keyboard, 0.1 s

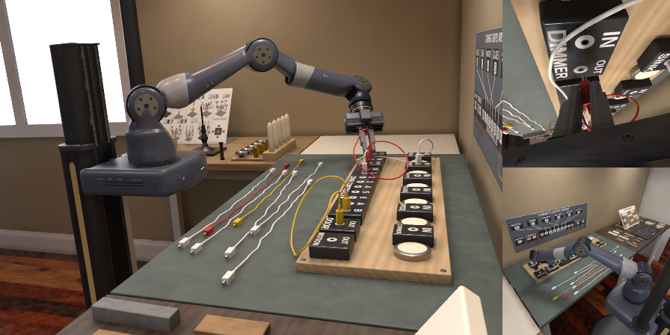R 327 286 1369, -1 73 -68, 100 0 -2, 12. Base. Camera 1187, -2 22 97, 100 7 0

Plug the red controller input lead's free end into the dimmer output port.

> f1 x12
